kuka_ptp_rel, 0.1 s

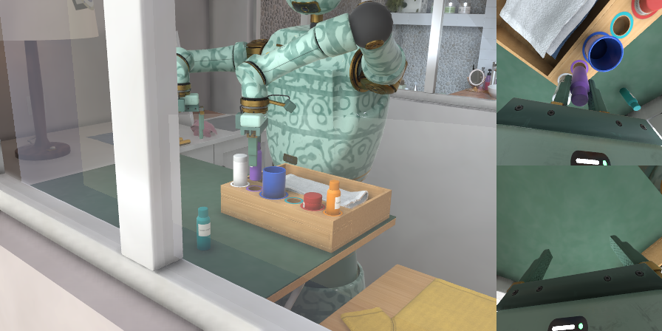R joints 88 51 -80 121 127 -118 54, 404 -209 150, 0 0 -100, -82 57 0, 110. L joints 126 31 -124 117 129 -76 44, 407 134 156, -1 0 -100, 78 62 -1, 29. Torso joints 348. Base. Camera 1199 1058 517, -61 -73 -30, -77 64 1

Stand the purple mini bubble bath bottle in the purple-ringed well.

R: PTP_REL {A1 0.09, A2 -0.03, A3 -0.01, A4 -0.02, A5 0.09, A6 -0.04, A7 0.04}
R: GRIP(109.7)
L: PTP_REL {A1 -0.46, A2 -0.14, A3 -0.39, A4 0.01, A5 -0.85, A6 0.67, A7 0.03}
L: GRIP(26.3)
